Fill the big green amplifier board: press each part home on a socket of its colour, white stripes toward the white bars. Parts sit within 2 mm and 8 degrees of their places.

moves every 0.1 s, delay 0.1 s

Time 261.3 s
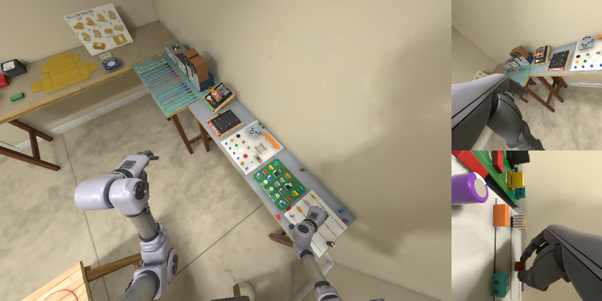C564 R632719263575565489529483594005t514533624i522560625m505545563r488543556l472540551e589641182 L432637298493600506495505400096t515512623i526395624m505394625r484394622l460398603e451649222 E494564

R501499501
hold
Rt503510497i499489496
hold
hold
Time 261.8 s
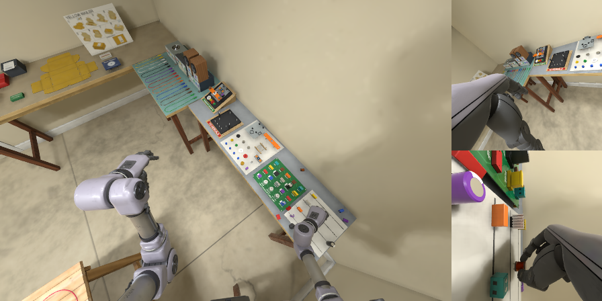C564 R632719263575565489529483594005t515533624i522560625m505545563r488543556l472540551e589641182 L432637298493600506495505400096t515512623i526395624m505394625r484394622l460398603e451649222 E494564

R500501500503507500500
R500503500506512499500
R499504501504509500500
R499503500501503500500
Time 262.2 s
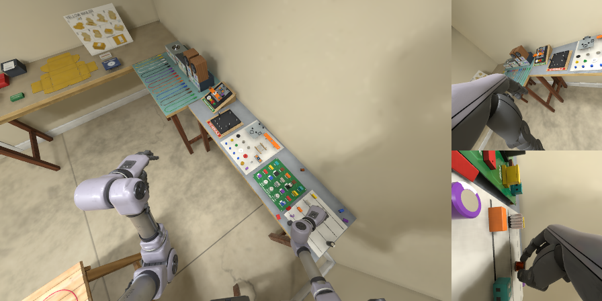C564 R632720263574565484540478589005t515533624i522560625m505545563r488543556l472540551e586643186 L432637298493600506495505400096t515512623i526395624m505394625r484394622l460398603e451649222 E494564

R500503499
R500503500
hold
hold
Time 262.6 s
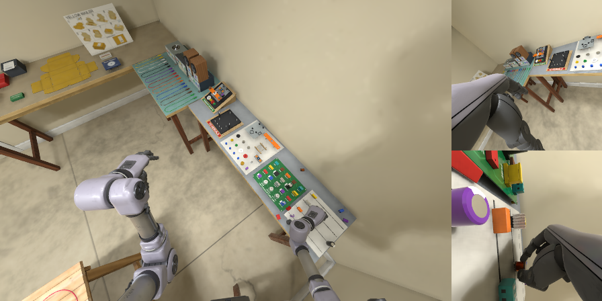C564 R632721263574565483540477589005t515533624i522560625m505545563r488543556l472540551e586643186 L432637298493600506495505400096t515512623i526395624m505394625r484394622l460398603e452649222 E494564

hold
R500501500
R500502500
hold
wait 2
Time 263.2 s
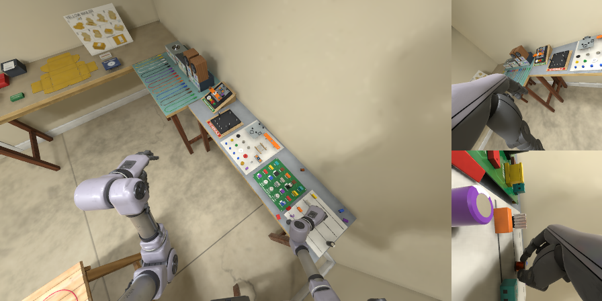C564 R632722263574565483540477589005t515533624i522560625m505545563r488543556l472540551e585644187 L432637298493600506495505400096t515512623i526395624m505394625r484394622l460398603e451649222 E494564

Rt501505499i499495498
Rt501500500i500499500
Rt500499500i500501500
hold
Rt500499500i500501500
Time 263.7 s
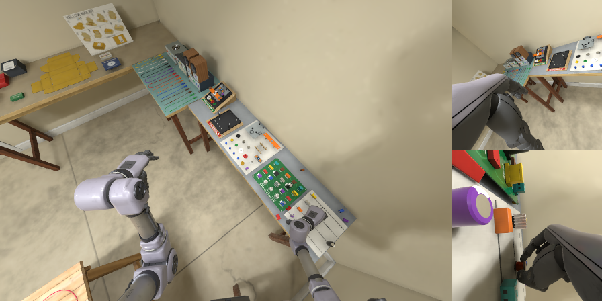C564 R632722263574565483540477589007t515531624i522561626m505545563r488543556l472540551e585644187 L432637298493600506495505400096t515512623i526395624m505394625r484394622l460398603e451649222 E494564

Ri500501500
Rt500496500i500504500
Rt500497500i500503500
Rm500499503r500499503l500499502
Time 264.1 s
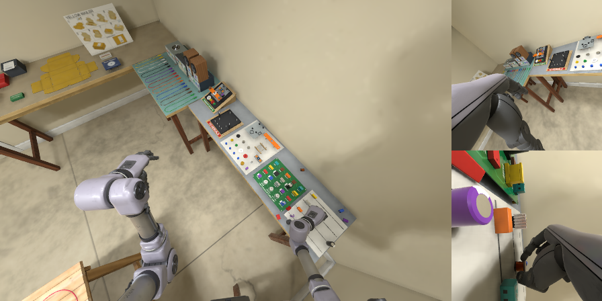C564 R632722263574565483540477589011t515529624i522564625m505545563r488543556l472540551e585644187 L432637298493600506495505400096t515512623i526395624m505394625r484394622l460398603e451649222 E494564

Rt500499500i500501500m500500506r500498506l501498505
R500497500m500500506r500497507l501498506
R500491500m500500506r500499506l500499505
R500485500m500499505r500500504l500500504
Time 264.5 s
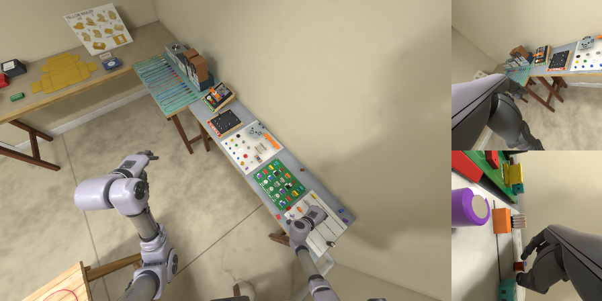C564 R632720263574565483540477589013t515527624i522566626m505544570r489540563l473538557e586643185 L432637298493600506495505400096t515512623i526395624m505394625r484394622l460398603e451649222 E494564

R501483500m500499504r500500503
R501486500
hold
hold
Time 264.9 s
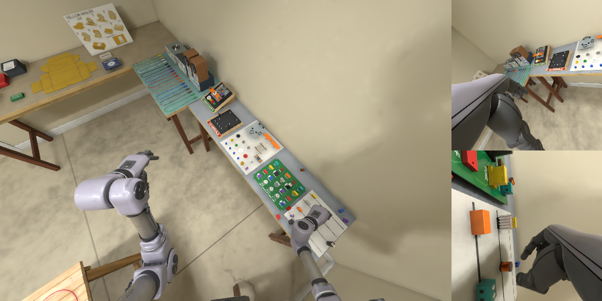C564 R633715263574565483540478589012t515527624i522566626m505543574r489540566l473538559e587642183 L432637298493600506495505400096t515512623i526395624m505394625r484394622l460398603e451649222 E494564

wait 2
Rt500498500i500503500m500500501
Rt500490502i501512502m500501512
Rt500477502i502526502m500514535
Rt500468499i503532499m500537546
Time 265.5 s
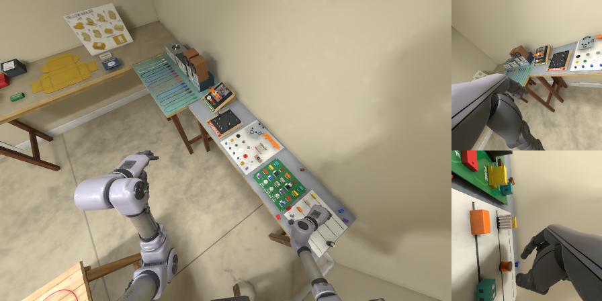C564 R632715263574565483540477589018t515524625i523570626m505543577r489540566l473538559e587642183 L432637298493600506495505400096t515512623i526395624m505394625r484394622l460398603e451649222 E494564

Rt500471497i502525497m500557536
Ri501514497m500547515
Rm500527501
Rm500510499
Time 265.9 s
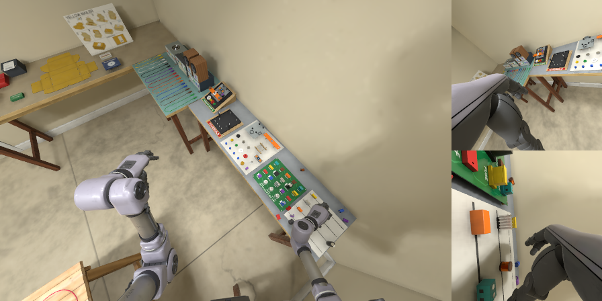C564 R632715263574565483540477589096t515489623i526605625m505600626r489540566l473538559e587642183 L432637298493600506495505400096t515512623i526395624m505394625r484394622l460398603e451649222 E494564

hold
hold
R499495500502502503500t500508502i500497501m500496500
R497490501503504506500t500512502i499493501m500492500
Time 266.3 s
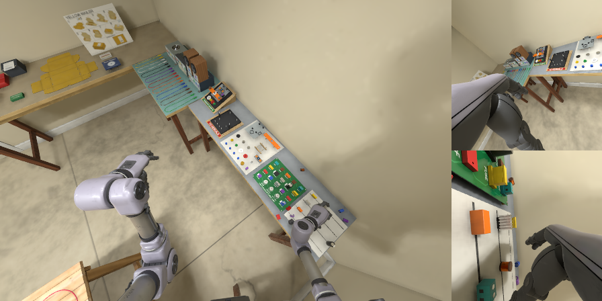C564 R632714263574566483540477589096t515488623i526605624m505606625r489540566l473538559e587641182 L432637298493600506495505400096t515512623i526395624m505394625r484394622l460398603e451649222 E494564

R494491502504505510500t500513501i499490501m500489500
R491494503506506513500t500511500i499490500m500489500
R488495503507507514500t500509500i499491500m500489500
R486496504507508515500t500509500i499491500m500490500
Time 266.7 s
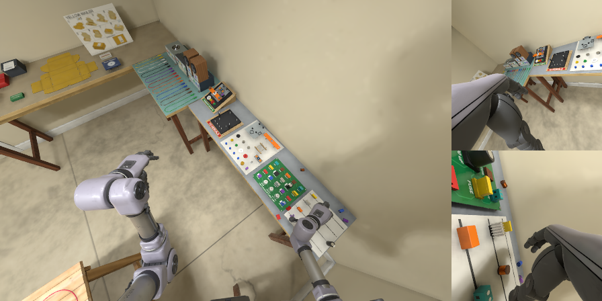C564 R629712264562576483549478584077t515503625i525594626m505595625r489540566l473538559e588640180 L432637298493600506495505400096t515512623i526395624m505394625r484394622l460398603e451649222 E494564

R485497505507508515500t500510500i499490500m500490500
R484498505507508515500t500510500i499490500m500489500
R483499504507508515500t500509500i499490500m500489500
R484499504507507515500t500509500i499490500m500489500
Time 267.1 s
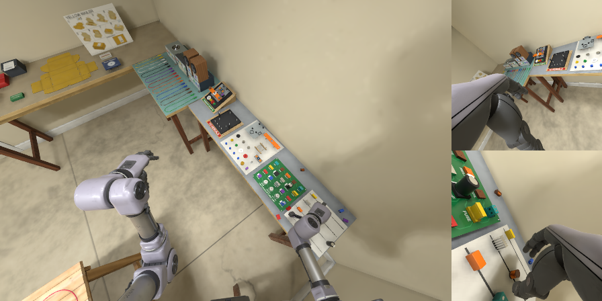C564 R621711266538591486565484574049t515516625i523580626m505579626r489540566l473538559e587640178 L432637298493600506495505400096t515512623i526395624m505394625r484394622l460398603e451649222 E494564

R485500504507507515500t500509500i499489500m500489500
R487501504507508514500t500503500i499494500m500495500
R488502504507508514500t500504500i499494500m500495500
R490503503506507514500t500502499i500497499m500498499
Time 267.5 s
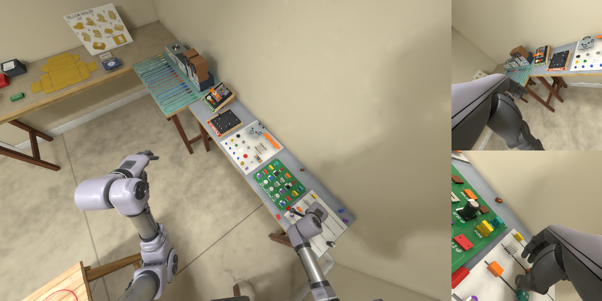C564 R613711268515599494576492564030t515524625i522569626m505568626r489540566l473538559e587639177 L432637298493600506495505400096t515512623i526395624m505394625r484394622l460398603e451649222 E494564

R494505501505505511500t501508498i500495499m500496499r500500499l500500499
R497507500503504508500t500502500i500499500m500499500r500501500l500499500
R499505500502502504500t500503500i500498500m500499500l500499500
Rt500498500i500501500m500501500r500500501l500500501
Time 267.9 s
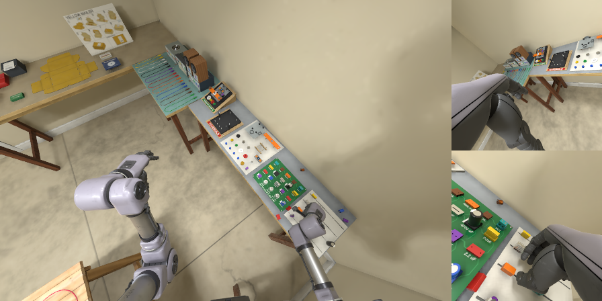C564 R610714269500600499582500558022t515529624i522565625m505565625r489540566l473537559e589638177 L432637298493600506495505400096t515512623i526395624m505394625r484394622l460398603e451649222 E494564

Rt500499500
hold
R500500500
R497500503
R495500506
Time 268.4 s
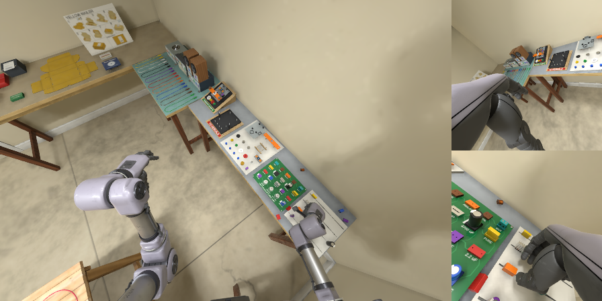C564 R610714269500600500581500558023t515528624i522566625m505566625r489540566l473537560e589639177 L432637298493600506495505400096t515512623i526395624m505394625r484394622l460398603e451649222 E494564

R495504507500499500500
R497509504
R498514502
R499517501
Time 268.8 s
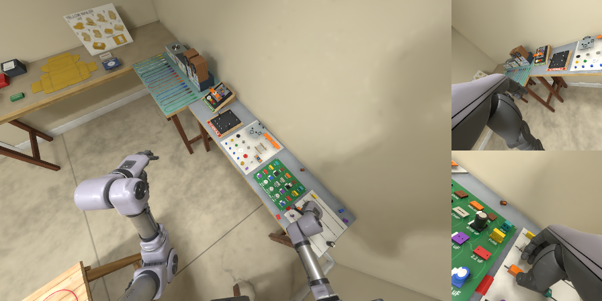C564 R609716271500600500581500559023t515528624i522566625m505566625r489540566l473537560e587640179 L432637298493600506495505400096t515512623i526395624m505394625r484394622l460398603e452649222 E494564

R500516500
R500511499
R500505500
R500502500
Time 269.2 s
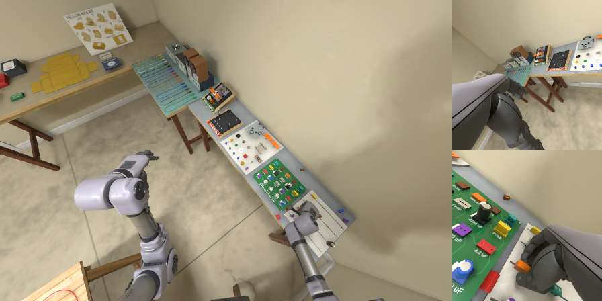C564 R608722271500600500581500559023t515528624i522566625m505566625r489540566l473537560e584642182 L432637298493600506495505400096t515512623i526395624m505394625r484394622l460398603e452649222 E494564

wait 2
Rt500501500i500499500m500499500
Rt500504500i500496500m500496500
Rt500504500i500496500
Rt500504500i500495500m500496500
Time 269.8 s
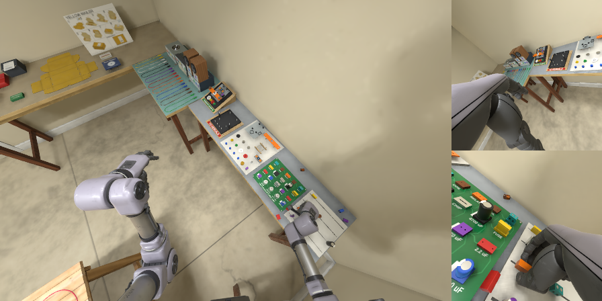C564 R608723271500600500581500559019t515530624i522563625m505564625r489540566l473537560e584642181 L432637298493600506495505400096t515512623i526395624m505394625r484394622l460398603e451649222 E494564

Rt500504500i500495500m500496500
Ri500495500m500496500
Rt500504500i500497500m500496500
Rt500501500i500499500m500500499
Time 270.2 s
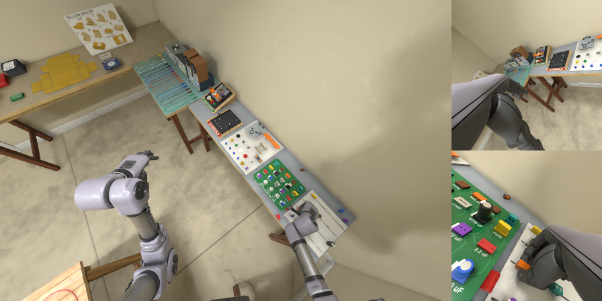C564 R608723271500600500581500559011t515533624i521559626m505559625r489540566l473537560e584642181 L432637298493600506495505400096t515512623i526395624m505394625r484394622l460398603e451649222 E494564

Rt501507498i500496499m500498499r500500498l500500499
Rt501513495i499493497m500495497r500500497l500500497
R500499500t502516494i499491496m500492497r500500497
R500493500r500500497l500500497
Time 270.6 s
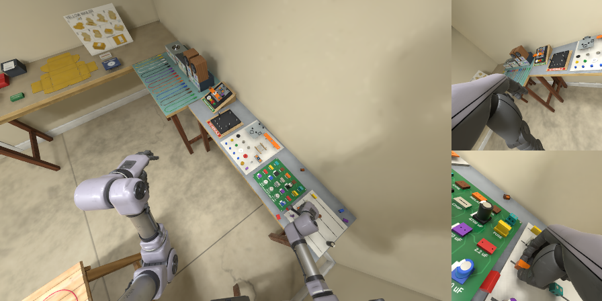C564 R608723271500600500581500559009t515535624i521559626m505559625r489540565l473538559e584642181 L432637298493600506495505400096t515512623i526395624m505394625r484394622l460398603e451649222 E494564

R500486500i499490497m500492497r500500497l500500498
R500479501r500500497l500500498
R500475503t501515495r500500497l500500498
R499476510
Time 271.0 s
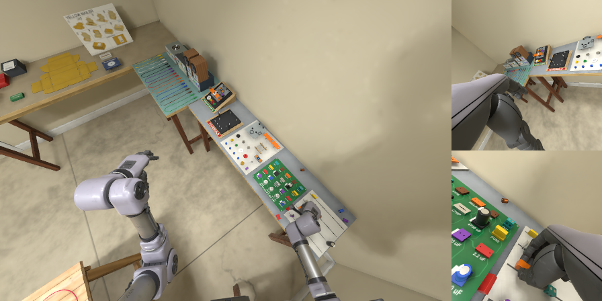C564 R608715272500600500581500559008t515535624i521558626m505558625r489540560l473538555e587640179 L432637298493600506495505400096t515512623i526395624m505394625r484394622l460398603e451649222 E494564

R497480517500500499500m500493497r500501497l500501498
R495484527501499499500
R495489534501499499500
R494492542501499498500t502516495r500501499l500501498
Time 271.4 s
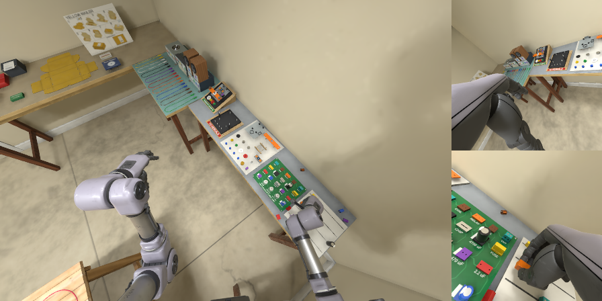C564 R607708279501600501581499559008t515535624i521558626m505558625r488541557l473538553e586642183 L432637298493600506495505400096t515512623i526395624m505394625r484394622l460398603e451649222 E494564

R493495546
R492498549501500499500
R492500547501500498500
R492503545501499498500
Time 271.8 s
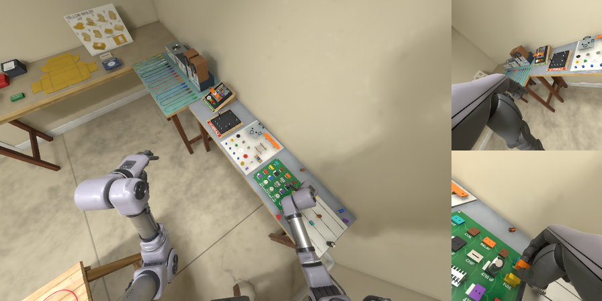C564 R605706298503600502580496560008t515535624i521558626m505558625r488542556l472539551e580649201 L432637298493600506495506400096t515512623i526395624m505394625r484394622l460398603e452649222 E494564

R493505540
R495509532502499499500
R496512525
R498517514501500499500
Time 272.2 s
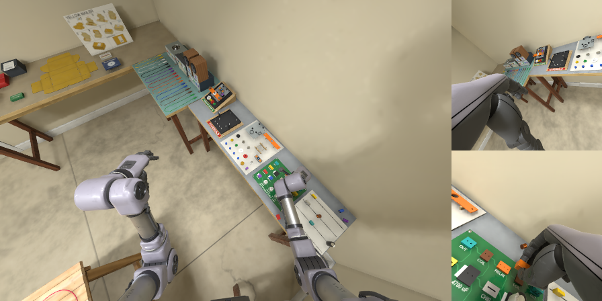C564 R601708316505600504579494561008t515535624i521558626m505558625r488542556l472539551e574651218 L432637298493600506495506400096t515512623i526395624m505394625r484394622l460398603e452649222 E494564

R499520508
R499519502
R500514500
R500508499
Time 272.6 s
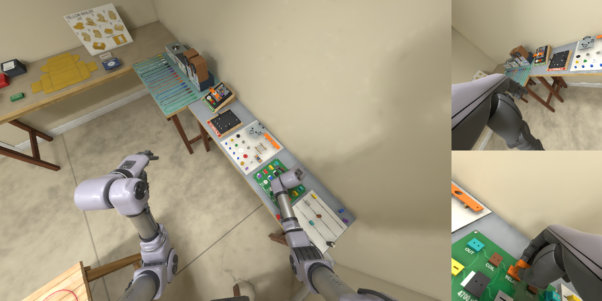C564 R601716321506600504579493561008t515535624i521558626m505558625r488542556l472539551e572650224 L432637298493600506495505400096t515512623i526395624m505394625r484394622l460398603e452649222 E494564

hold
R500500500
hold
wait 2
R501501500501501501500t504527488i499485493m500488494r500501500l500501500
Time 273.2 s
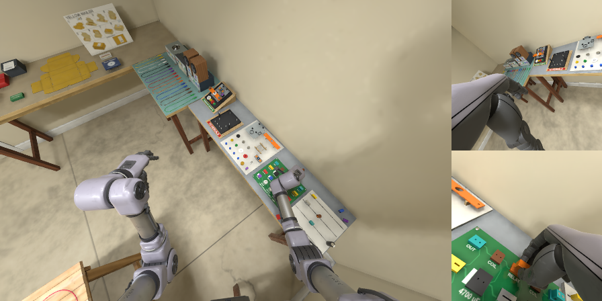C564 R601718320506600504579493561008t515535624i521558626m505558625r488542556l472539551e572650225 L432637298493600506495505400096t515512623i526395624m505394625r484394622l460398603e451649222 E494564

R501502500501501502500t506540477i498477489m500481489
R501503500501501502500t507542474i498476488m500479488
R500503500t507542475i498475488
R499503500
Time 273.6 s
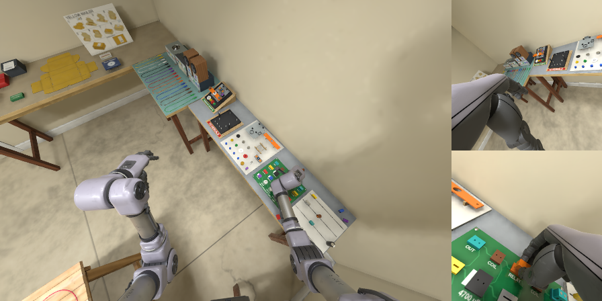C564 R601719321504600506580494559006t515537623i521558625m505558625r488543556l472540551e572650224 L432637298493600506495505400096t515512623i526395624m505394625r484394622l460398603e451649222 E494564

R500504500i498474487
R500505499r500500499
R500506499
R499508498
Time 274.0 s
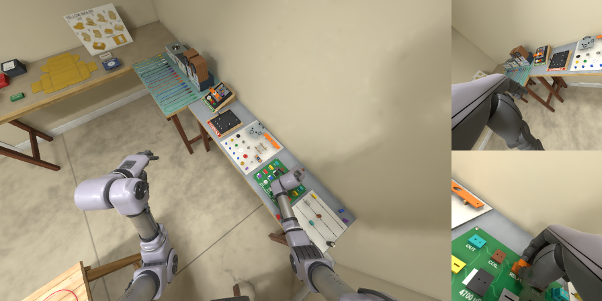C564 R601720321504600506580493559006t515537623i521558625m505558625r488543556l472540551e572650225 L432637298493600506495505400096t515512623i526395624m505394625r484394622l460398603e451649222 E494564

R499510497
R499512496
R499513496t507542474i498475488
hold
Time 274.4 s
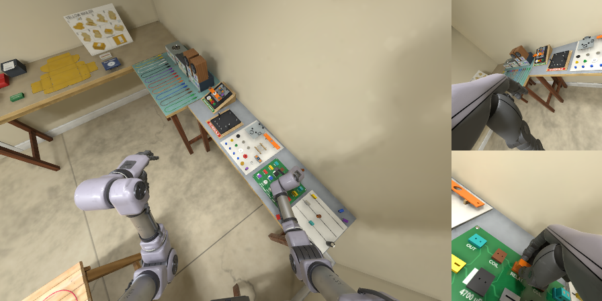C564 R601721321504600507580493559006t514537623i521558625m505558624r488543555l472540551e572650225 L432637298493600506495506400096t515512623i526395624m505394625r484394622l460398603e451649222 E494564

R499512496
hold
hold
R499513495t509546469i498472486m500476486
R498515495t509547467i498471485m500475485
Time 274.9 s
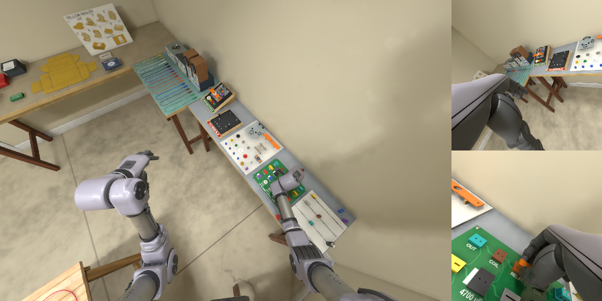C564 R601721321504600507580493559006t514537623i521558625m505558624r488543555l472540551e572650225 L432637298493600506495505400096t515512623i526395624m505394625r484394622l460398603e451649222 E494564

R498517494
R498516494
hold
hold
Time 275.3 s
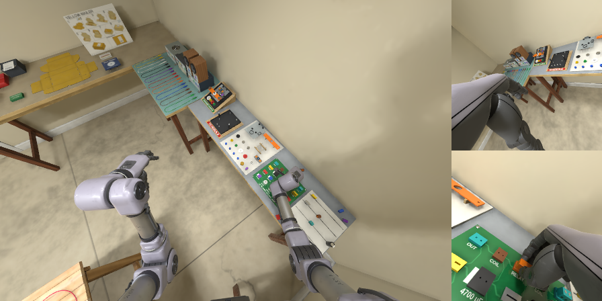C564 R601721321505600507580492559006t514537623i521558625m505558624r488543555l472540551e571650225 L432637298493600506495506400096t515512623i526395624m505394625r484394622l460398603e451649222 E494564

R499513495
R499509496498500501500
R499506497
R500503498
R500500499
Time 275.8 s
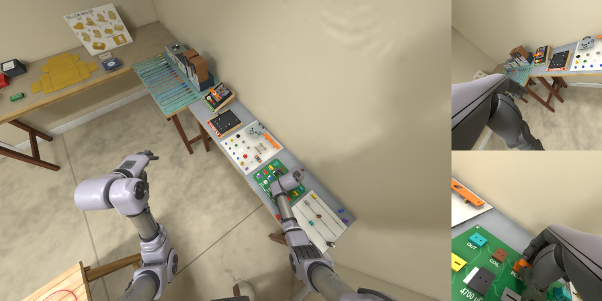C564 R601721320504600506580493559006t514537623i521558625m505558624r488543555l472540551e572650225 L432637298493600506495505400096t515512623i526395624m505394625r484394622l460398603e451649222 E494564

R500497500
R500497501
hold
hold
Rt504527488i499484494m500486493
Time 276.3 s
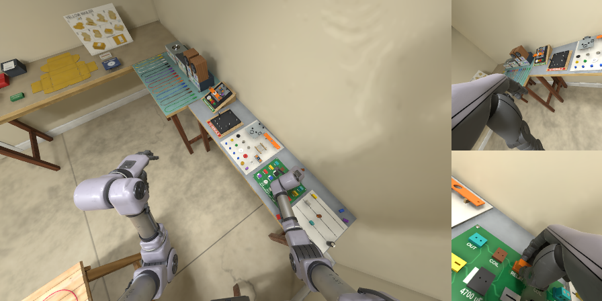C564 R601720321504600505580494559007t514537623i521558626m505558625r488543555l472540551e572650225 L432636298493600506495505400096t515512623i526395624m505394625r484394622l460398603e451649222 E494564

Rt500499500i500499500m500499500
Ri500501500m500501500
hold
Rt500501499i500501499m500501499
Rt500500499
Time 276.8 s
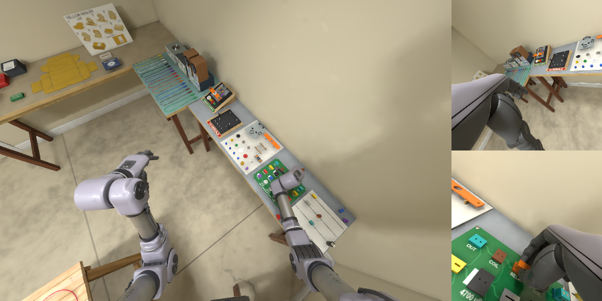C564 R601720321504600506580494559011t514534623i522560626m505560625r488543555l472540551e572650225 L432637298493600506495505400096t515512623i526395624m505394625r484394622l460398603e451649222 E494564

Rt500496500i500505500m500505500r500500501
Rt501492500i501507500m500507500r500498505l500499504
Rt501493501i500505500r500497506
Rt501497501m500502500r500498507l500499505
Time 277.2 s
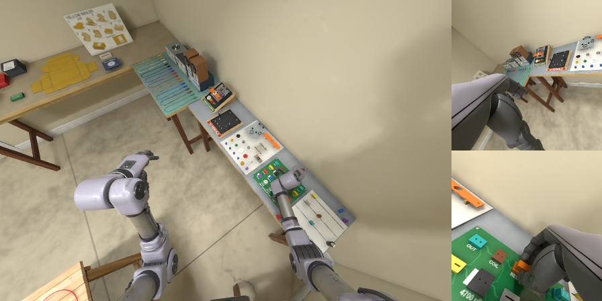C564 R601720321504600506580494559022t514529623i522566625m505566625r488541559l472539553e572650225 L432637298493600506495505400096t515512623i526395624m505394625r484394622l460398603e451649222 E494564

R500496499r500499505l500499504
R500489500r500500504l500499504
R502484498
R503481494l500499501
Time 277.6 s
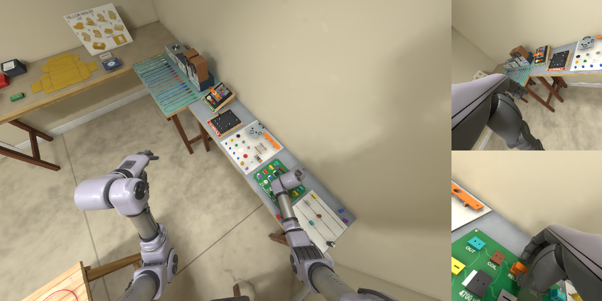C564 R601716321504600506580494559025t515527624i522567625m505567625r489540565l473538559e573650224 L432637298493600506495505400096t515512623i526395624m505394625r484394622l460398603e451649222 E494564

R507482486499500500500
R511487478499500501500
R516492469499500501500
R520495460498501501500
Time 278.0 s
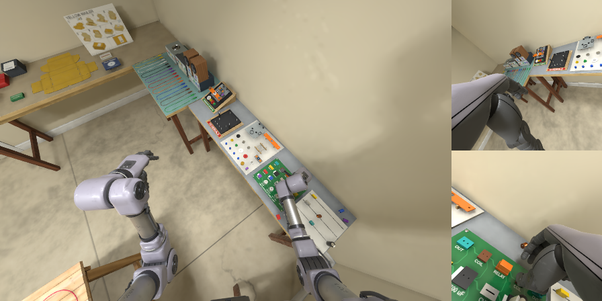C564 R606709311503600505580495559025t515527624i522567625m505567625r489540566l473537559e579650213 L432637298493600506495505400096t515512623i526395624m505394625r484394622l460398603e451649222 E494564

R522497456498501501500
R524499454498500501500
R523501456
R521502460499500501500
